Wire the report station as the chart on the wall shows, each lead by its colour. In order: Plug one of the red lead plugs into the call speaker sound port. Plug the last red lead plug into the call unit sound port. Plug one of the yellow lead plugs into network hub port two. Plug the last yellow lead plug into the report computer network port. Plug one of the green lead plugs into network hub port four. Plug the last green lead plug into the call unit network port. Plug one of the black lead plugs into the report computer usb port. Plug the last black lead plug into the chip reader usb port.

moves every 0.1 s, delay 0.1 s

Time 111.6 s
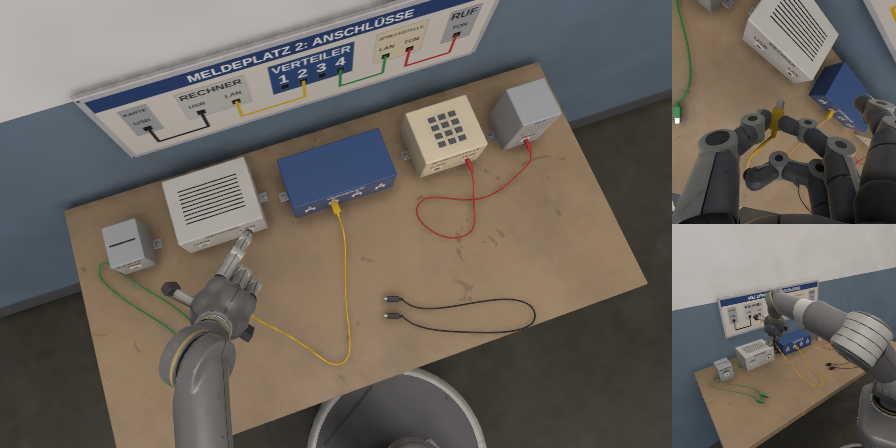C576 R454740282499586552558459570006t500474681i530592675m500503671r470475619e478681150

R503504501501501499500e501499500
R505506501e502499499
R506509501501502498500e502498500
R508511503502503498500e502497501
R509511504502503497500e503496501
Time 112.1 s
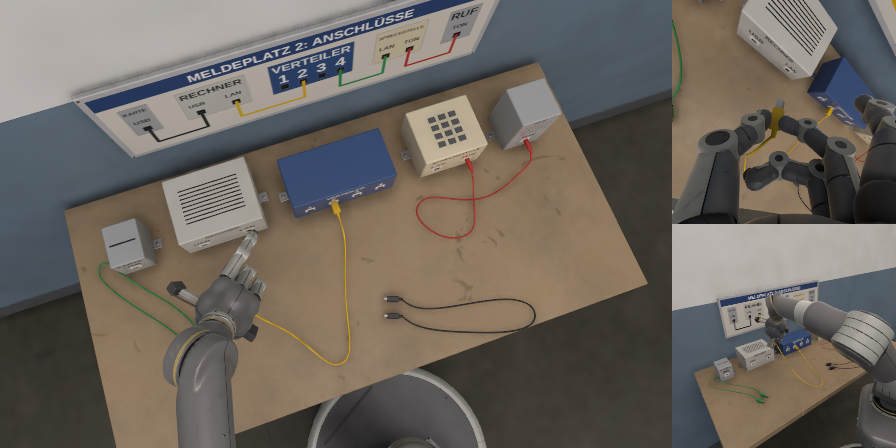C576 R456743283502585553559456568006t500474681i530592675m500503671r470475619e479680150

R510511503502503497500e504496502
R510512503502503497500e505495503
R510511504503503496500e506494504
R510509506503503496500e506493506
R510508506503504496500e506493508
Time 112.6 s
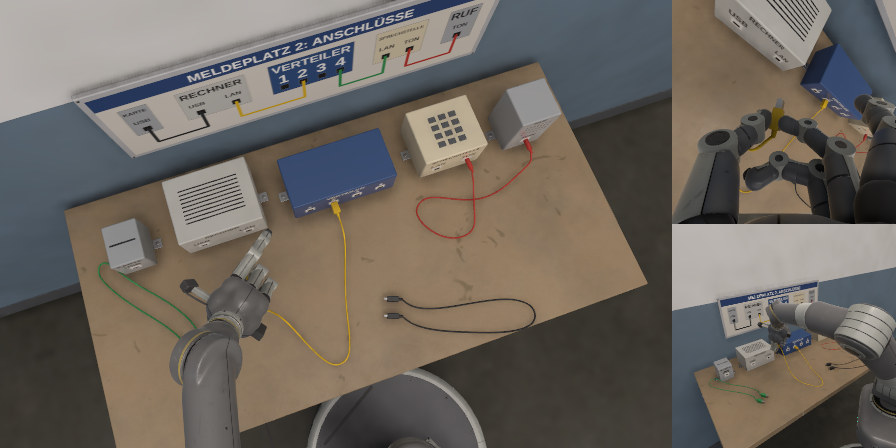C576 R462749285510582556560450562006t500474681i530592675m500503671r470475619e481677152

R510506506503504496500e506492509
R509504507503503496500e505492510
R508502507502503495500e505493511
R507502508502503495500e506493513
R507501508503503495500e507493513
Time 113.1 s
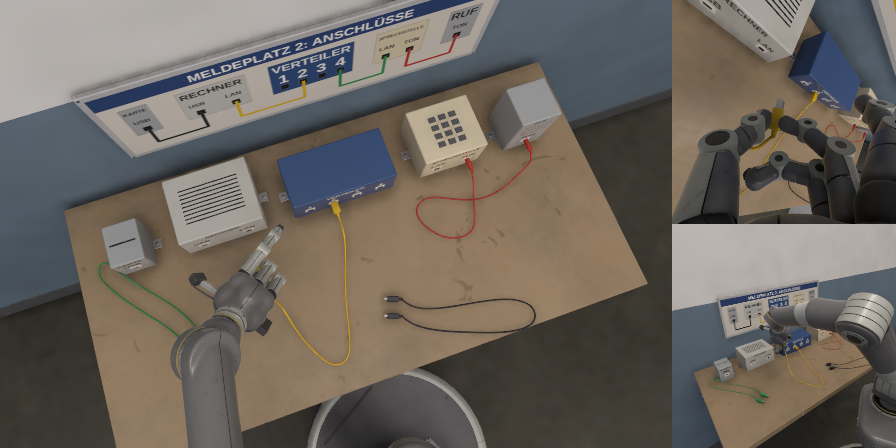C576 R467752289520578559559442556006t500474681i530592675m500503671r470475619e484673157

R508500508503503495500e508492512
R510500507503503495500e508492512
R512500506503502495500e509492512
R512498506503502495500e511491513
R511496506503503495500e512491516
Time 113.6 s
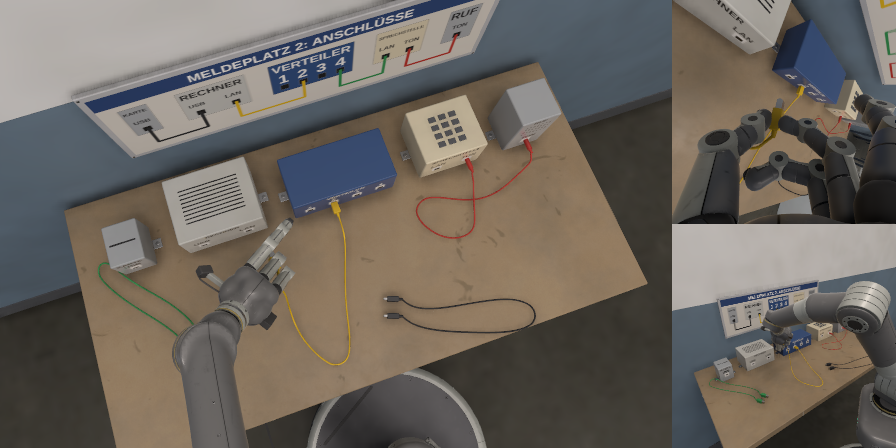C576 R473752293530572562556434550006t500474681i530592675m500503671r470475619e489669164

R510495507502503494500e512491518
R510493508502503494500e512492520
R510490509503504494500e513492521
R508489509503504495500e512493521
R507488510502503495500e511495519
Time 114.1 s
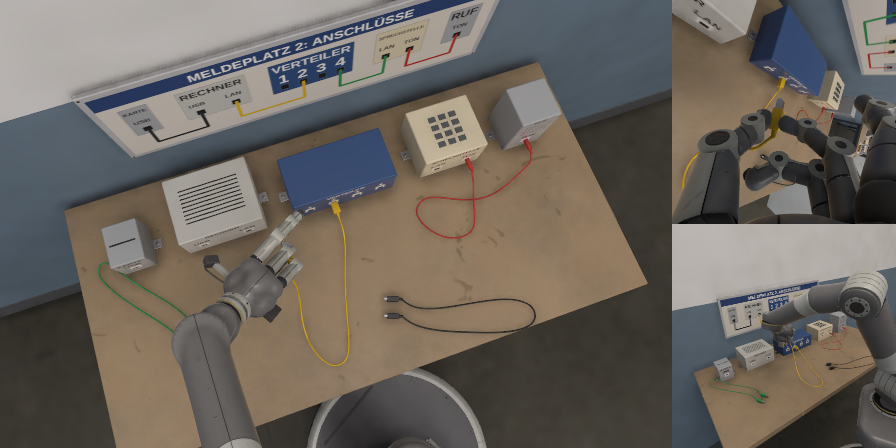C576 R478748297541566563552426543006t500474681i530592675m500503671r470475619e496664175

R507487509502503495500e510497518
R506486509502503495500e509497517
R505485509502502495500e507498516
R505484510502503495500e506499515
R505484509502503495500e505500515
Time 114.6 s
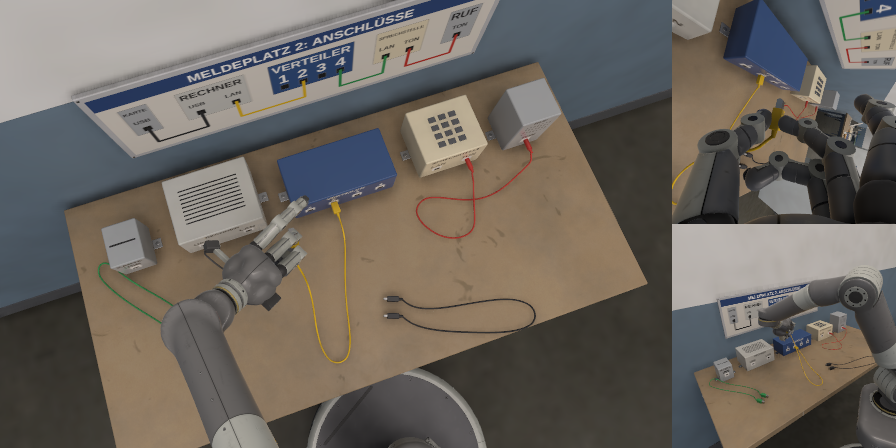C576 R482740303551558564546419537006t500474681i530592675m500503671r470475619e501662184

R505483510502503495500e505500515
R504481510502503495500e505500514
R504480510501503495500e505501513
R504480509501503495500e504501513
R505479509502502496500e504501512
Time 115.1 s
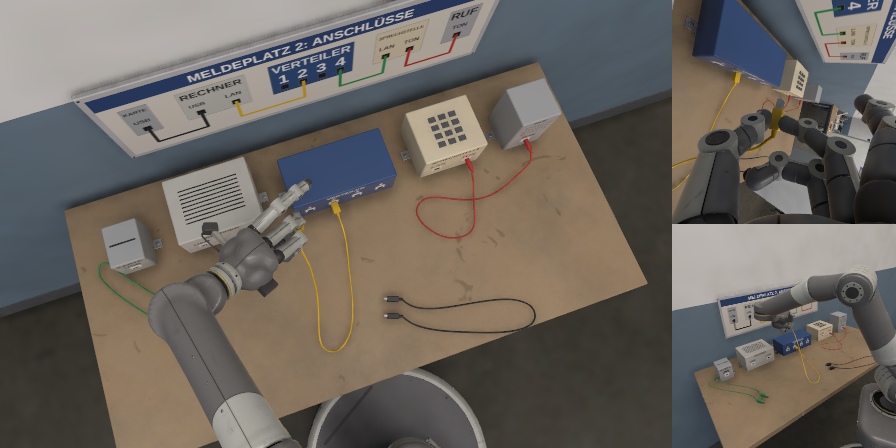C576 R484729308559552562541415532006t500474681i530592675m500503671r470475619e504662193

R504478508502502496500e504501511
R503477507501503495500e503502512
R499479506501502495500e501503512
R490486503502500495500e498504510
R478496496502497494500e494505507
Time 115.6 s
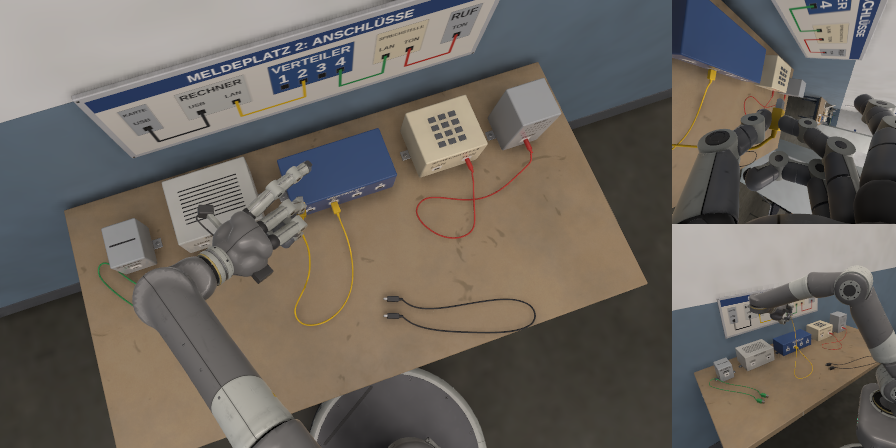C576 R485717312565545561535411529006t500474681i530592675m500503671r470475619e506662199

R467504490502494494500e490506504
R463509487502493495500e489506501
R465509486502493496500e489506500
R468508487501493496500e491505500
R472507488501493497500e492504499
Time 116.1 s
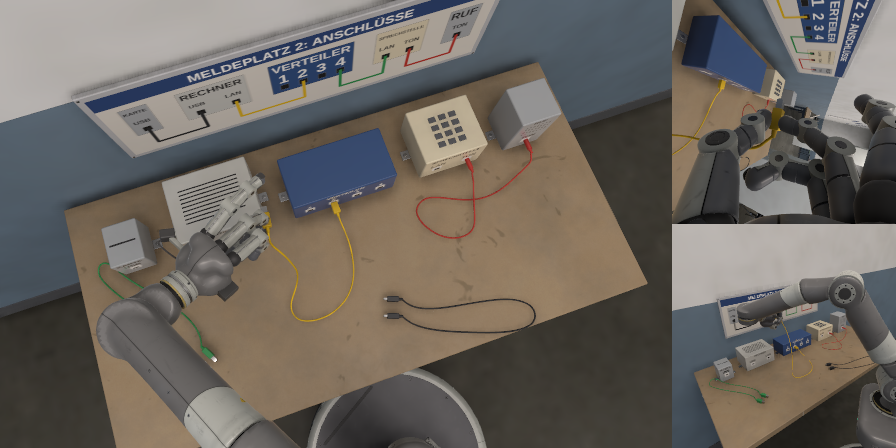C576 R468720306561537570523407529006t500474681i530592675m500503671r470475619e501665201

R477506490501494498500e494503499
R482504491501496498500e495502499
R487503493501497498500e496501499
R491502495e498501499
R496501497500499500500
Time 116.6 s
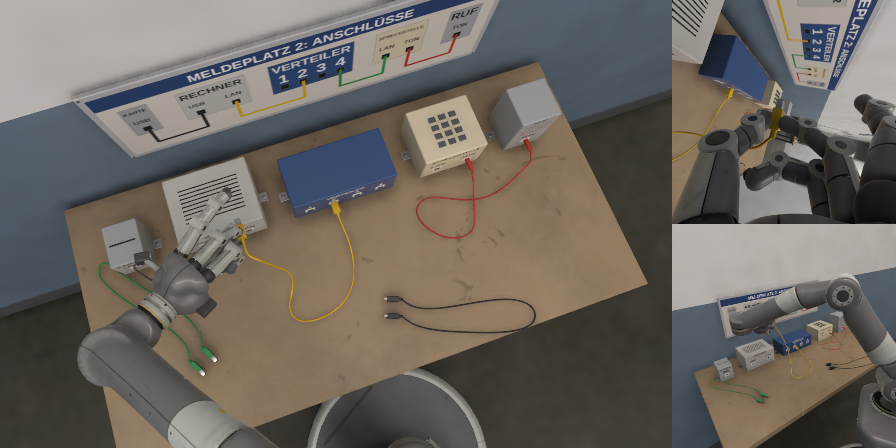C576 R457722301557533575517406529006t500474681i530592675m500503671r470475619e498667200

R499500500
hold
hold
hold
R500512500
R500525500
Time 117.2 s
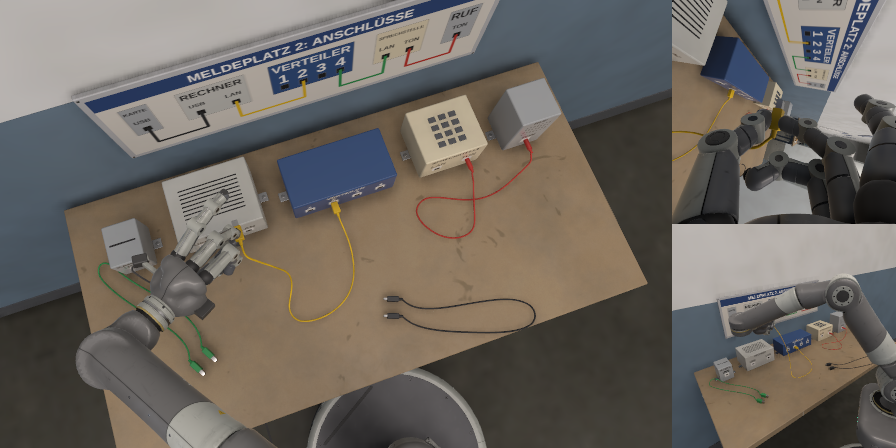C576 R456723301556533576517406529006t500474681i530592675m500503671r470475619e498667200

R500536500
R500542500
R500547500
R500549500
R500549499
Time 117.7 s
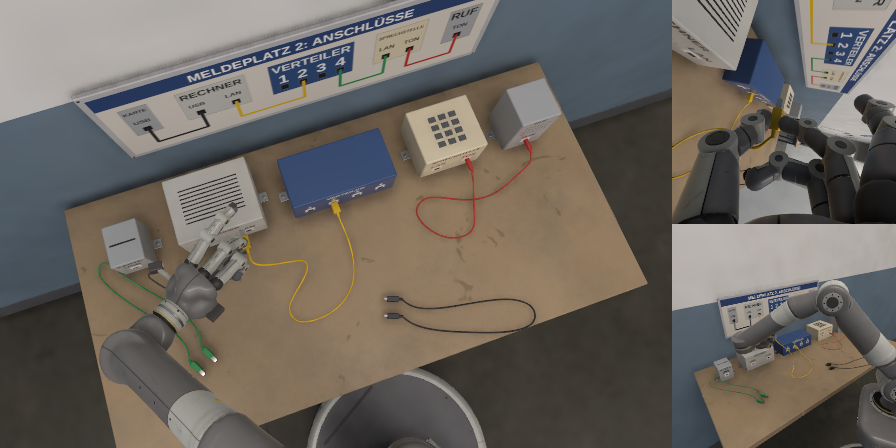C576 R456745301557533576517406528006t500474681i530592675m500503671r470475619e492672204

R500549499e487517515
R500549500
R501549501
R499546503
R497541506
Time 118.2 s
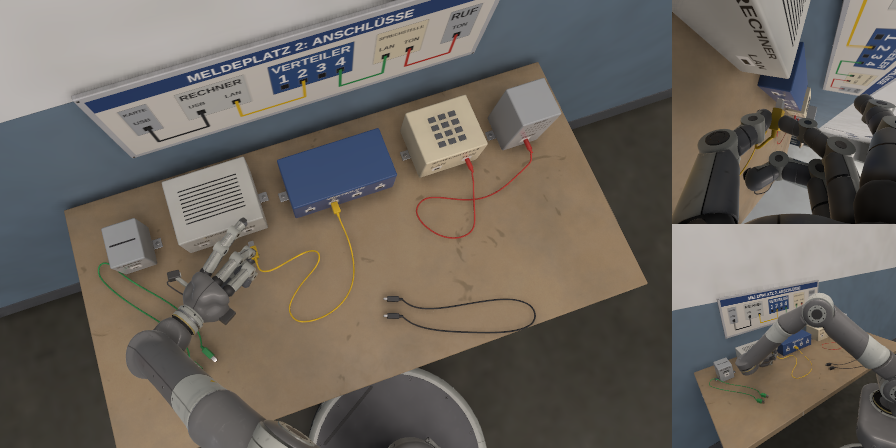C576 R456772301557533576517406528006t500474681i530592675m500503671r470475619e483683212

R496532511
R496522513
R498511509
hold
R500499500
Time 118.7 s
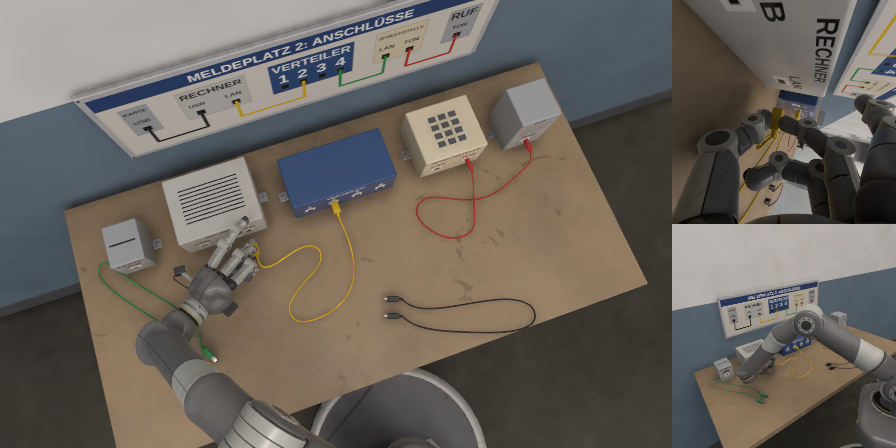C576 R455785306557533576517406528006t500474681i530592675m500503671r470475619e477694217

hold
R500500501
R498501505
R497503509499499501500
R496504511
R497503510499500501500
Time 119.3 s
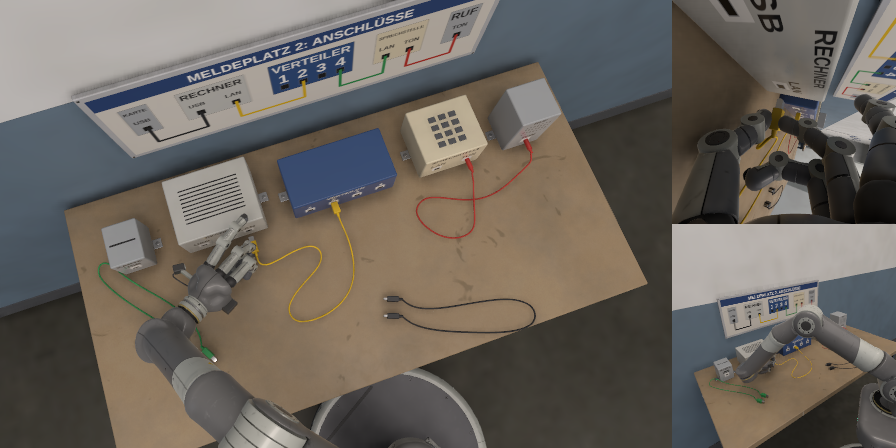C576 R454785308556534576517406529006t500474681i530592675m500503671r470475619e477694218

R497502507
R498501504
R499500503
R500500503501499499500
R500500503
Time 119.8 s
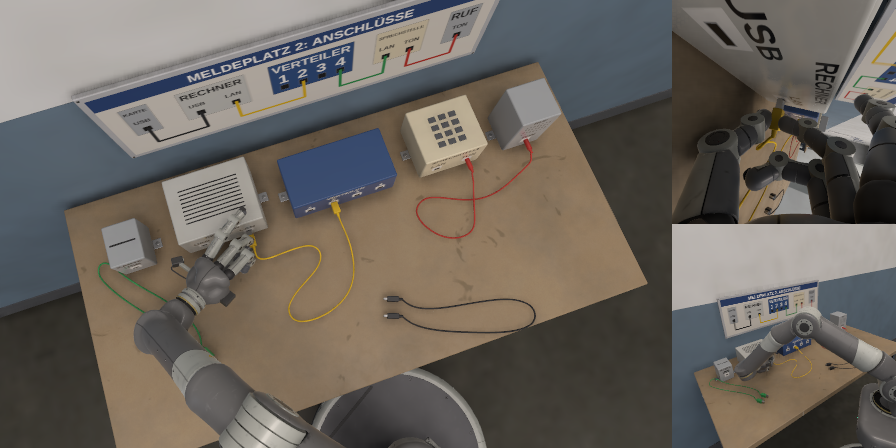C576 R452786311556535575518406530006t500474681i530592675m500503671r470475619e476697220

R499501503502500500500
R499501505503500500500
R499501506503500499500
R499501506
R500501504501500500500
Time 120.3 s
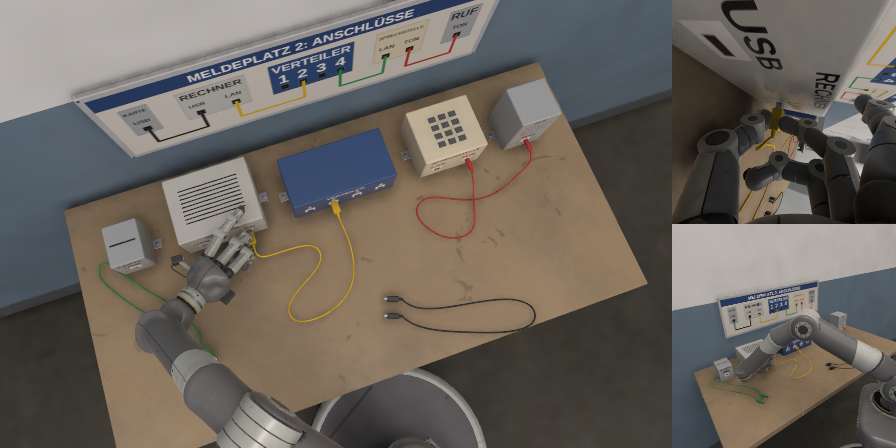C576 R452787313556532577517405527006t500474681i530592675m500503671r470475619e475699220

R500501504501499501500
hold
hold
Rt500501500i500499502m500512506
Rt500501500m500512505
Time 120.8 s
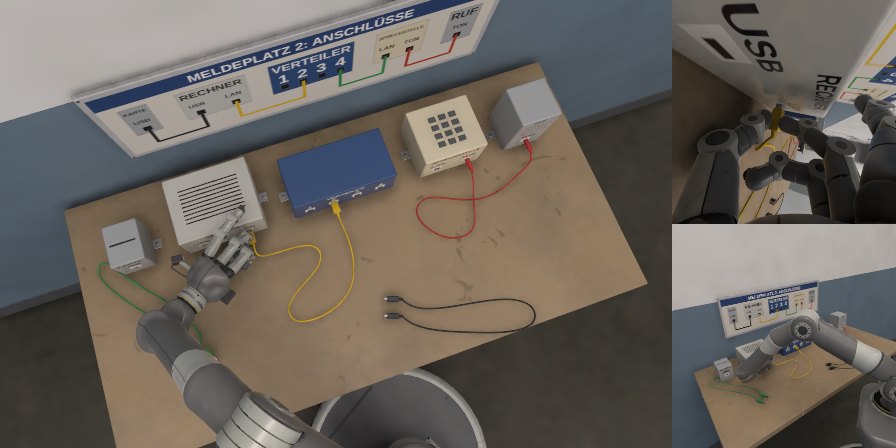C576 R452787313555531577517405526006t500474681i530592675m500503671r470475619e475699220

Rt500500499i500500501m500514506
Rt500500499i500504499m500511502
Rt500499500i500505499m500510501
Rt500500501i500505499m500509500
Rm500508500
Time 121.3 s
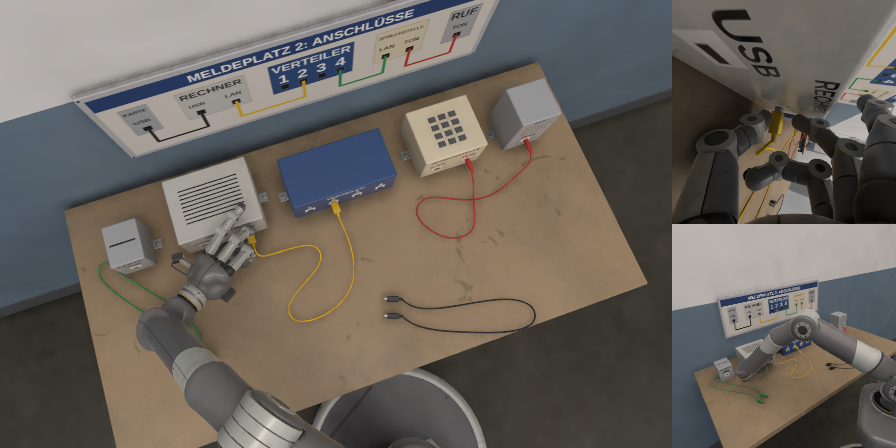C576 R452787314555531577517405526023t500473681i530595676m500520676r470475619e475699221

Rt500501500m500505500
hold
hold
R501501500500500507500e509493506
R502502499500500514500
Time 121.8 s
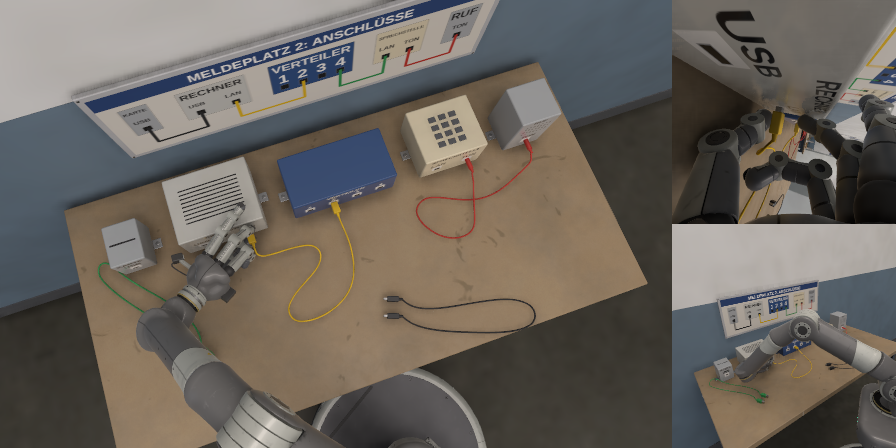C576 R452787314555532578518405526030t500474681i530598676m500527676r470475619e475699220

R503502499499500517500
R501502497499500518500m500500501
R502501496498500518500m500499501
R503500495498499519500m500499501
R503499495499499519500
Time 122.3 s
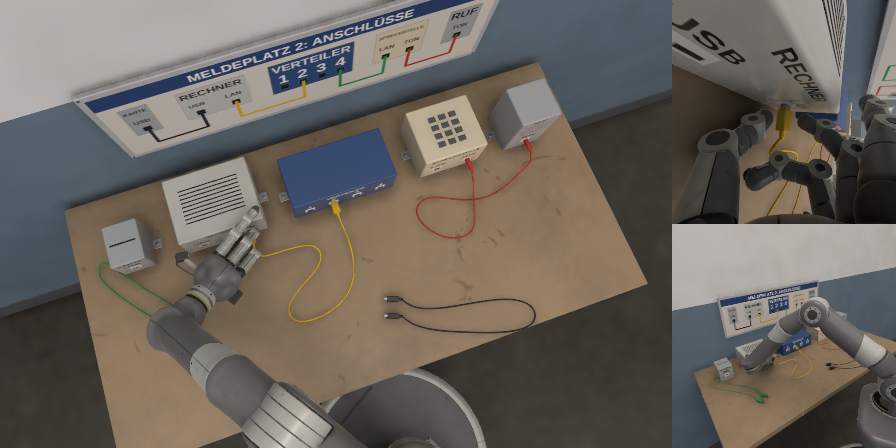C576 R452789313541549577548417528030t500474681i530598676m500527677r470475619e486689224

R503499495498500518500
R503500495498500518500
R503499495498499519500
R503499495498499519500
R504499496498499518500
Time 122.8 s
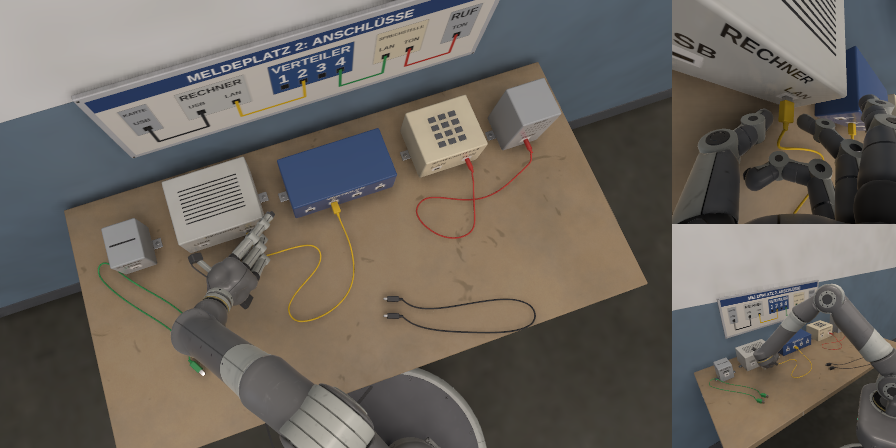C576 R453788310520562576574439530029t500474681i530598676m500527678r470475619e500677224

R504499496498499518500
R504499496499500517500e527488500
R503501497499500513500e530496512
R502502499499499508500e534504523
R502501500499499506500e537509529
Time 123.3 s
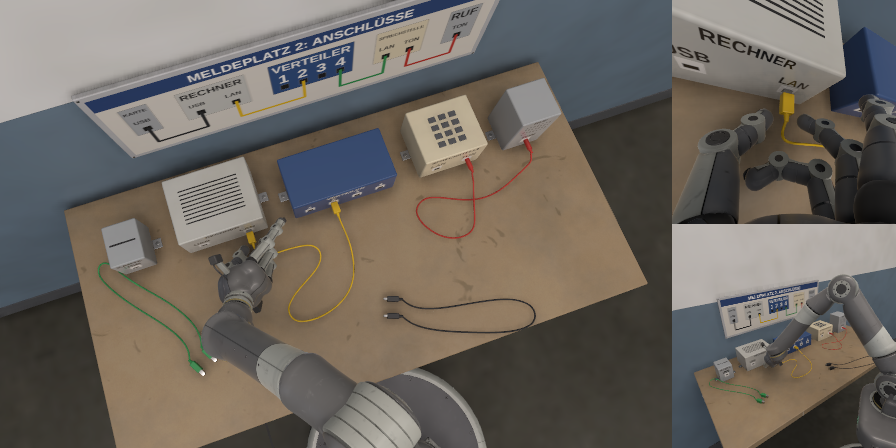C576 R455789308501567574588464532029t500474681i530598676m500527678r470475619e514671225

R502500500499500507500e538513530
R501499501500500507500e536515528
R501500500500499507500e535517526
R501500499500499509500e542524529
R503500500499500511500e549532531
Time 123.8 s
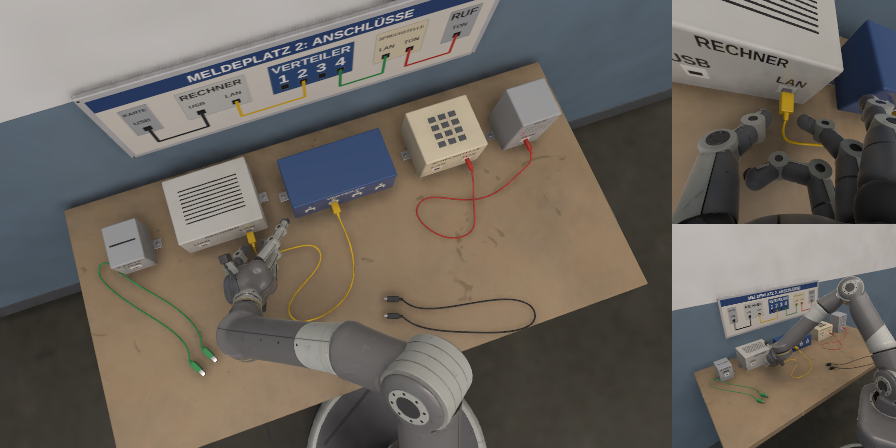C576 R455788307492568573591475533029t500474681i530598676m500527678r470475619e534678240

R504501500499500513500e552538531
R503501499500499515500e555547530
R503500499500499515500e552549524
R502500500500500509500
R500501500500500503500e510512504
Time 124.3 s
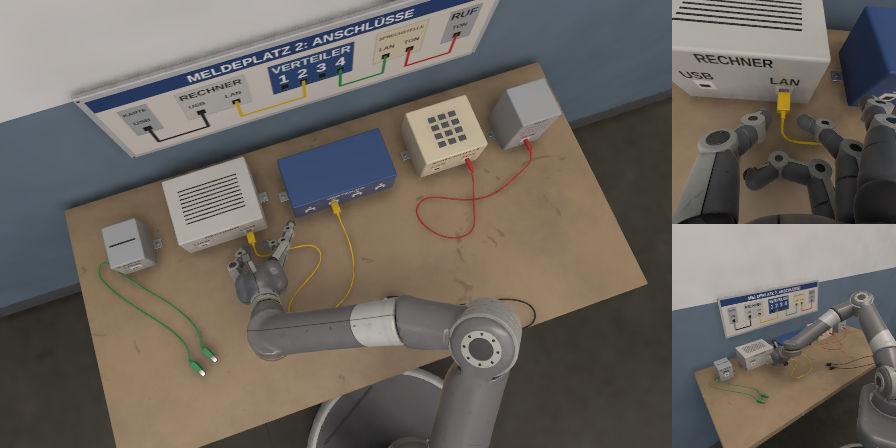C576 R457788307475565572594499533029t500474681i530598676m500527678r470475619e562699256

hold
hold
hold
hold
R499501499
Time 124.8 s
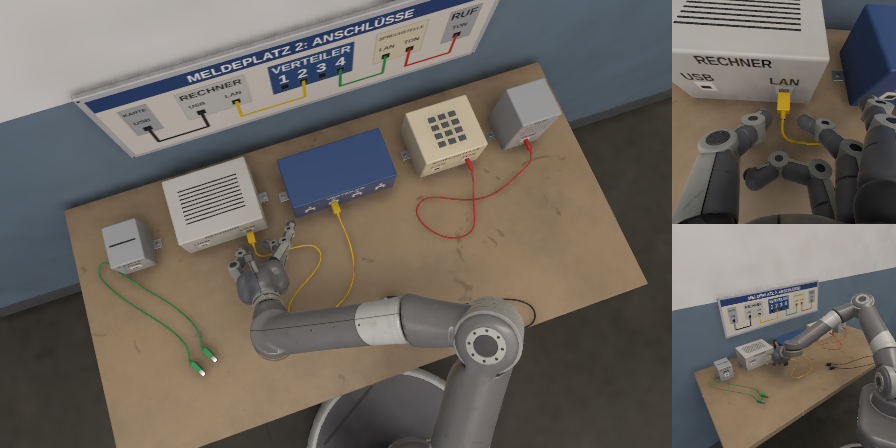C576 R457788307475565572594500533029t500474681i530598676m500527678r470475619e564702257

R499501499
hold
hold
Rt500502499m500498500
Rt500509495m500493502
hold
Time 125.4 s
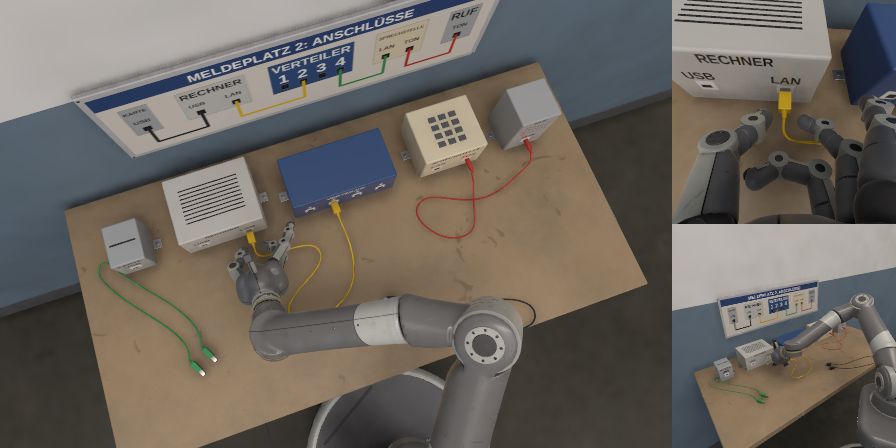C576 R456788307475565572594500533028t500474681i530598676m500526678r470475619e564703257

Rm500493501
Rm500490499
Rm500490499
Rm500493499
hold
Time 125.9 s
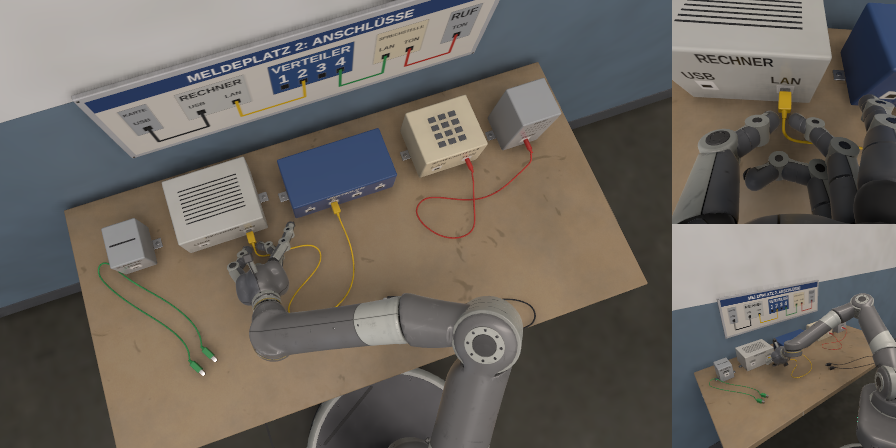C576 R456788307475565572594500533010t500482676i530598676m500516679r470475619e564703257

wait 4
R500499500
hold
hold
hold
R500499502
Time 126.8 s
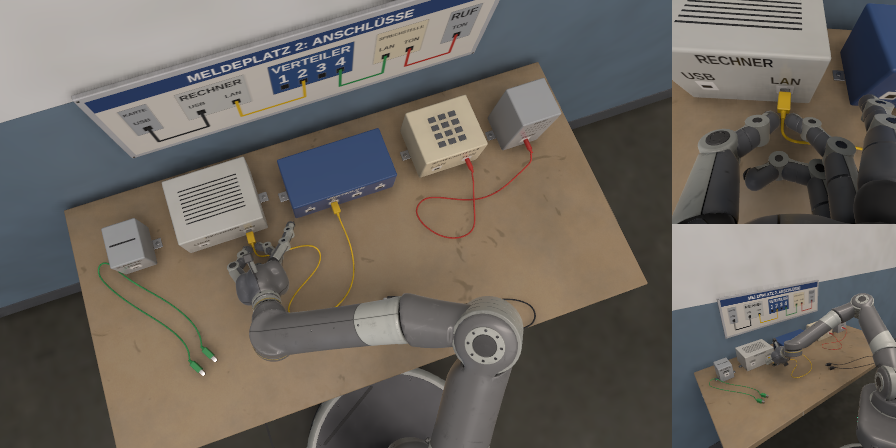C576 R456788307475565572594500533005t500483676i530598676m500511678r470475619e564702257

R499499504
R499500504
R499501503
R498501504t500501500m500499500
R498501505
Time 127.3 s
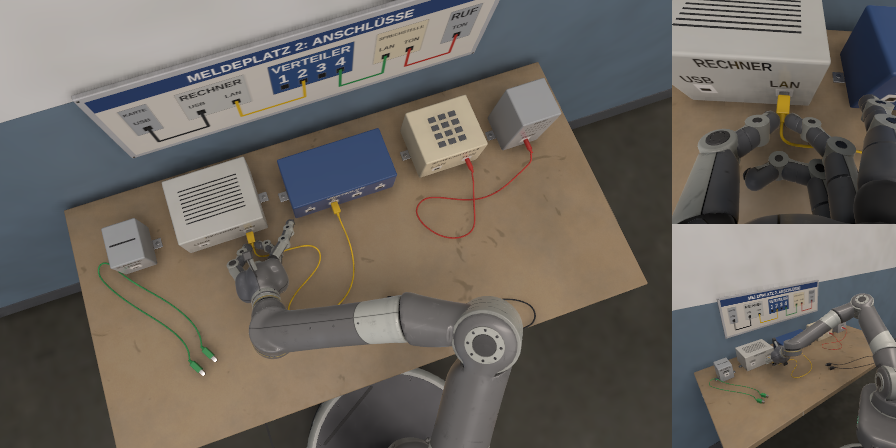C576 R456788308475565572594500533005t500483676i530598676m500511678r470475619e564703257

R498501506t500502499m500499500
R498501508
R498500509t500503499m500499501
R498500509
R497501510
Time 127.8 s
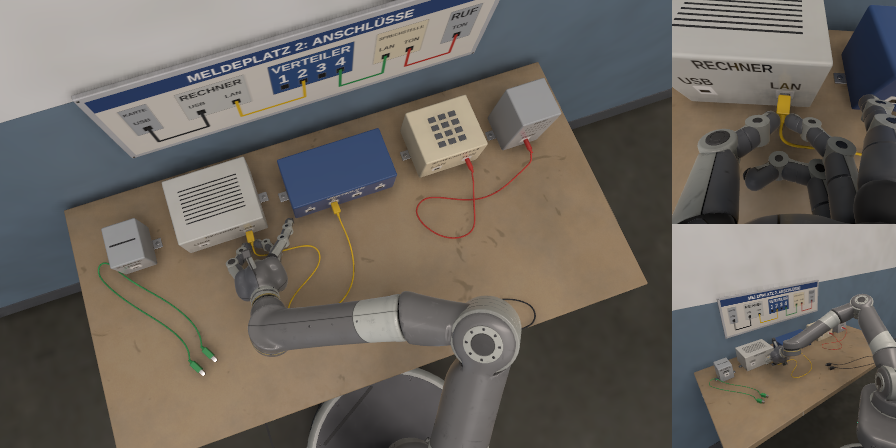C576 R456788309475565572594500533004t500483676i530598676m500511678r470475619e563703257

R497501508t500500501m500499500
Rt500499501
Rt500498501m500497500
hold
Rt500497501m500496500
Rm500495500
R499500503
R500499498
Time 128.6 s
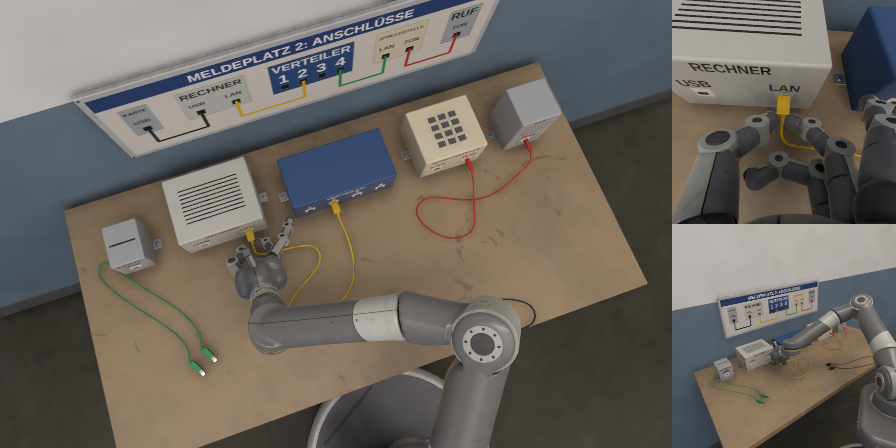C576 R456788310475565572594500533005t500482676i530598676m500511678r470475619e563704258

R501497493t500502499m500500499
R503494489m500501499e507502500
R504486487t500502499m500501498e512504499
R505479487e511495494
R505478488m500500501e508488491
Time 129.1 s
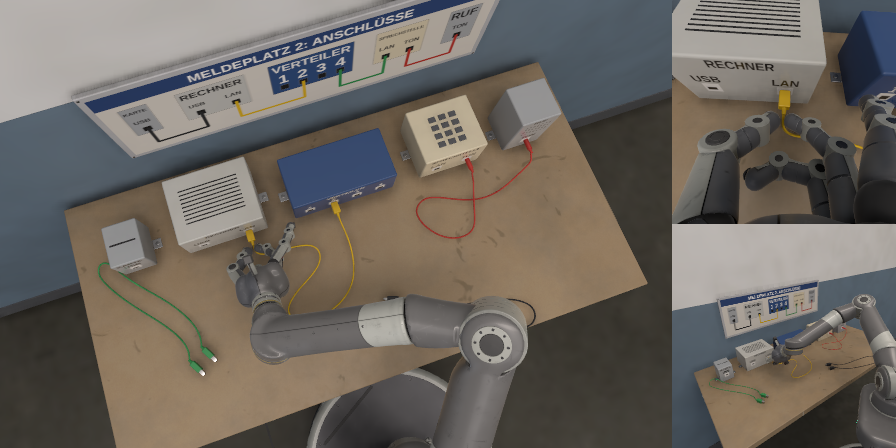C576 R457784305475565572594500533004t500483676i530598676m500511677r470475619e566704257

R503481490m500500501
R502490495
hold
R500500500
hold
R501499498
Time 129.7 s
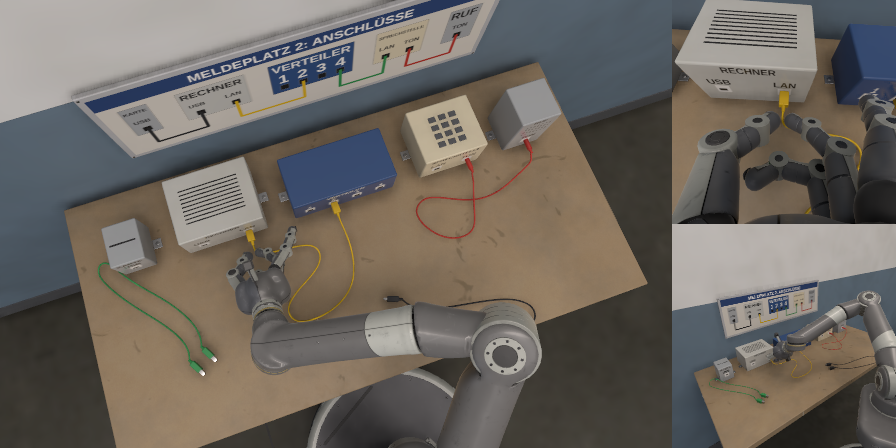C576 R458777301475565572594500533004t500483676i530598676m500511678r470475619e569699254

R503492492
R506483484
R508474475
R510469470
R511467468
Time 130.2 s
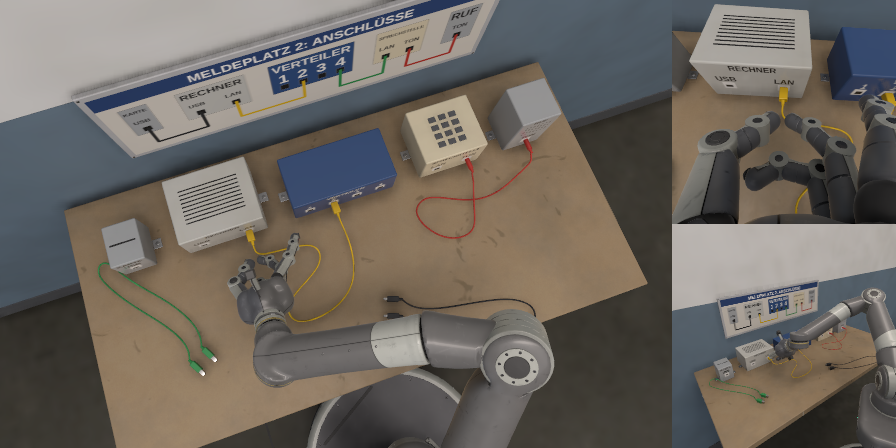C576 R461770295474565572594500533004t500483676i530598676m500511678r470475619e572694249

R510468468
R508473473
R506480480
R504489490
R501496497
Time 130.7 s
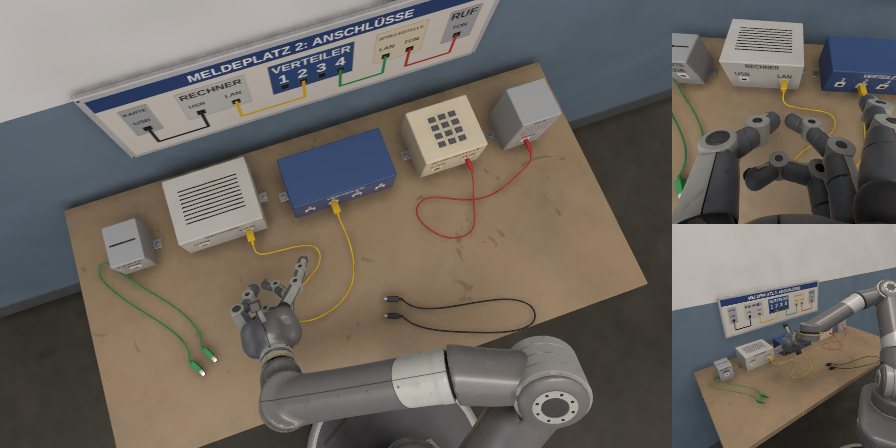C576 R466755279474565572594500533004t500483676i530598676m500511678r470475619e579686239

hold
hold
hold
R500495500e500496501
R500487500e500488501
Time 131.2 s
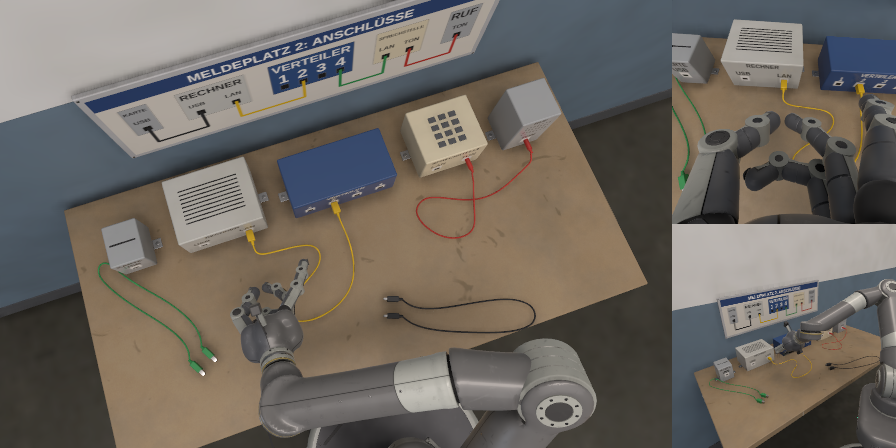C576 R466754278475565572594500533004t500483676i530598676m500511678r470475619e579685239

R500479500e500481500
R500477500e501479500
R500478500e500479500
R500483500e499481501
R500492500e499489501
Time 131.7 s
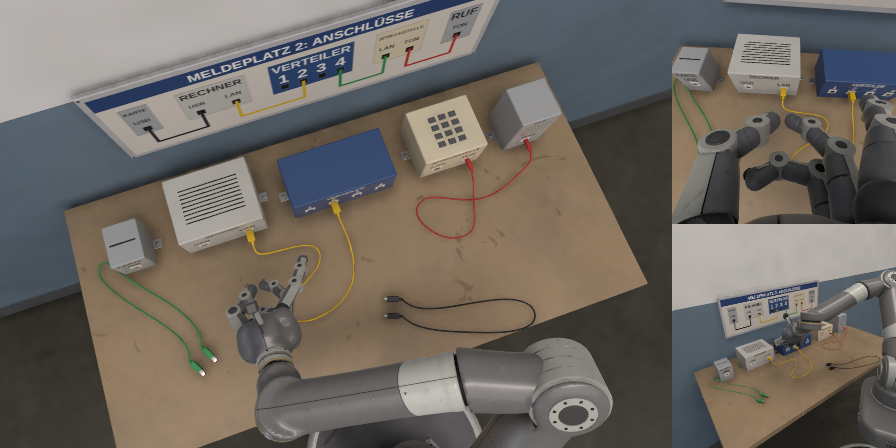C576 R466743278475565572594500533004t500483676i530598676m500511678r470475619e579676239

hold
hold
hold
hold
hold
B500500506
